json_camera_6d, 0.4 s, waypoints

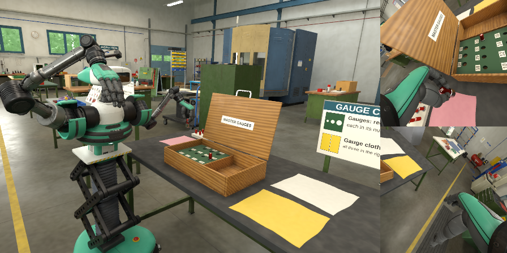R -280 -91 859, -3 97 25, 75 18 -64, 96, tips 15 -12 123, 21 106 124, 4 106 125, -13 107 122, -28 104 102. L -15 -41 1608, -2 97 26, -97 -9 24, 8, tips 15 -32 124, 24 -53 125, 5 -58 125, -10 -43 56, -22 -42 51. Base. Camera 573, 3 -97 -25
{"right": {"position": [-0.280, -0.091, 0.859], "rotation": [0.663, -0.169, 0.730, 0.749, 0.183, -0.637], "gripper": 0.096, "thumb": [0.015, -0.012, 0.123], "index": [0.021, 0.106, 0.124], "middle": [0.004, 0.106, 0.125], "ring": [-0.013, 0.107, 0.122], "little": [-0.028, 0.104, 0.102]}, "left": {"position": [-0.015, -0.041, 1.608], "rotation": [-0.256, 0.243, -0.936, -0.966, -0.089, 0.242], "gripper": 0.008, "thumb": [0.015, -0.032, 0.124], "index": [0.024, -0.053, 0.125], "middle": [0.005, -0.058, 0.125], "ring": [-0.010, -0.043, 0.056], "little": [-0.022, -0.042, 0.051]}, "base": [0.000, 0.000, 0.000]}

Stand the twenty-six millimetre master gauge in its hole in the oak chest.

{"right": {"position": [-0.279, -0.090, 0.859], "rotation": [0.662, -0.169, 0.730, 0.749, 0.183, -0.637], "gripper": 0.096, "thumb": [0.015, -0.012, 0.123], "index": [0.021, 0.106, 0.124], "middle": [0.004, 0.106, 0.125], "ring": [-0.013, 0.107, 0.122], "little": [-0.028, 0.104, 0.102]}, "left": {"position": [0.067, 0.010, 1.507], "rotation": [-0.146, 0.235, -0.961, -0.989, -0.059, 0.136], "gripper": 0.000, "thumb": [0.015, -0.048, 0.119], "index": [0.022, -0.047, 0.123], "middle": [0.005, -0.047, 0.120], "ring": [-0.010, -0.044, 0.056], "little": [-0.022, -0.042, 0.051]}, "base": [0.000, 0.000, 0.000]}
